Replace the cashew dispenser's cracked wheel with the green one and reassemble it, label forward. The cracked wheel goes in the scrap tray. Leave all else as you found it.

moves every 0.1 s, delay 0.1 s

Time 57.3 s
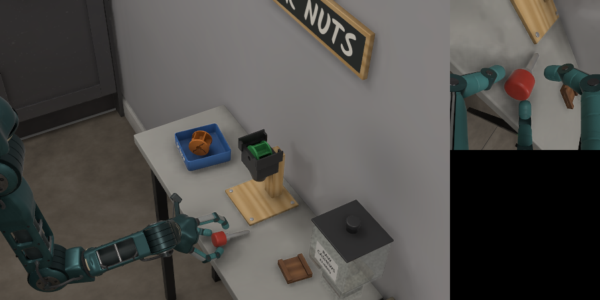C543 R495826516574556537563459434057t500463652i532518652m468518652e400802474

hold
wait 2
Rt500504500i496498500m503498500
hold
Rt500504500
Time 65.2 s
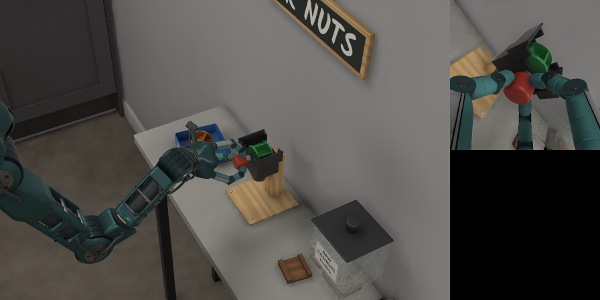C543 R510787548582539543557454432028t500475651i513507650m476514651e424794489

R501500501
R498499499
hold
hold
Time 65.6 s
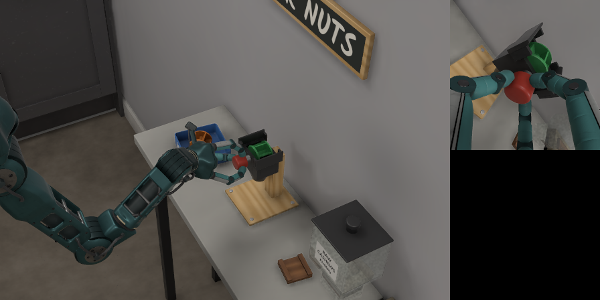C543 R509787547582538543557454432028t500475651i513508651m476514651e423794488

Rt500524488i472484478m531482481
R500499500t500508497i489494495m512493496
Rt500499500i501500500m500500501
R500500501t500499500m499500500
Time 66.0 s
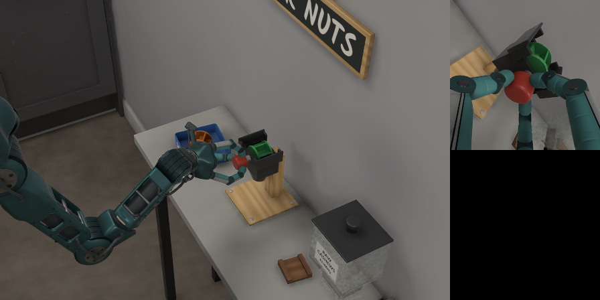C543 R509787547582538543557454432029t500475651i513508651m476514652e422795488

Rt500499499i501501499m499500499
R499500500t500499499i502501499m499500499
R492496496t500495500i507504500m496502500
R486493489t500488501i517510501m490506500
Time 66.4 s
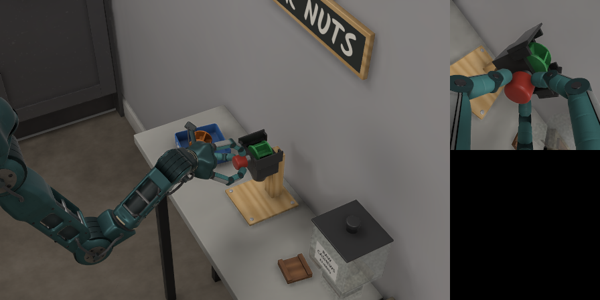C543 R509787547582538543557454431035t500472651i515509651m473516652e422795488

R487492477504502502500t500483501i521512501m485509500
R495493465508504504500t500481501i521512501m484509500
R509496457512505506500t500481501i519511501m485509501
R521500454514506507500t500482500i517510500m485509500
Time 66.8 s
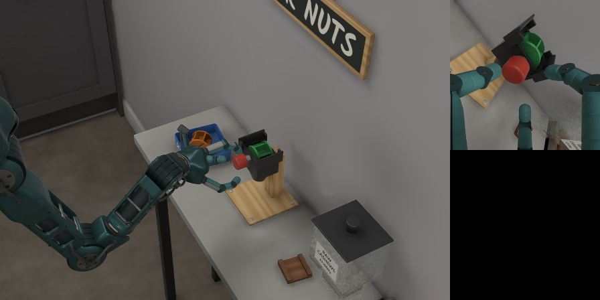C543 R505784539582537543556460428072t500455652i536521652m459524652e419797484

R527502454515507507500t500482500i517510500m485509500
R527502455515507507500t500482500i516509500m484509500
R526502454515507507500t500483500i516509500m484509500
R525502454515507507500t500485500i515509500m485509498
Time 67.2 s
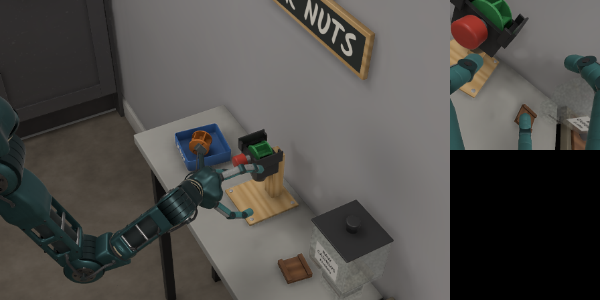C543 R514784520582537543552482416120t500431653i557533653m440535653e421796476

R525502454515507507500t500487497i515509497m485508495
R526501454514507507500t500484492i515509493m485508491
R526502454514507507500t500484491i513507492m487507491
R526502455515507507500t500490494i509505493m493504494
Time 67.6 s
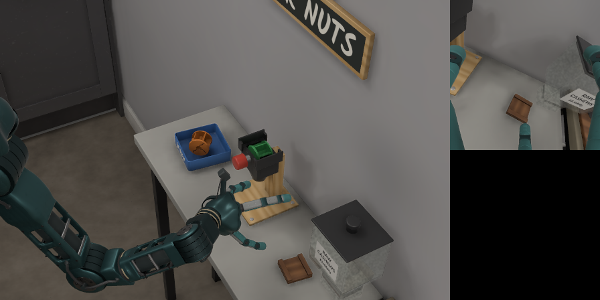C543 R525785500583536543544506411148t500411649i576544650m421545649e426794468

R526502455515507507500t500497498m498501498
R526501455514507507500
R524501456514507507500
R522502459513506506500
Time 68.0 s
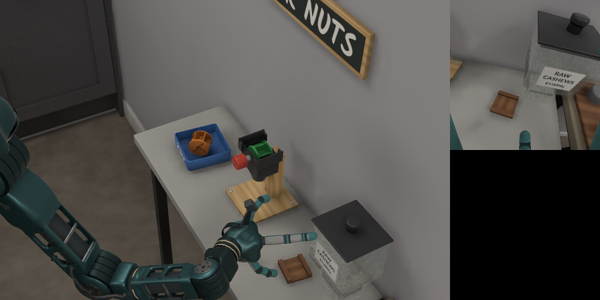C543 R536785481583535543534530411148t500402644i585549644m415549643e433789459

R518502467510505505500
R513501477507504504500
R507500489504502502500
hold
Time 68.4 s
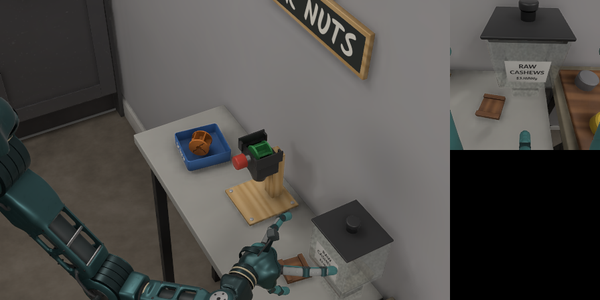C543 R543786467584534543525546415148t500402644i585549643m415549643e439784452

hold
hold
R500500500
hold
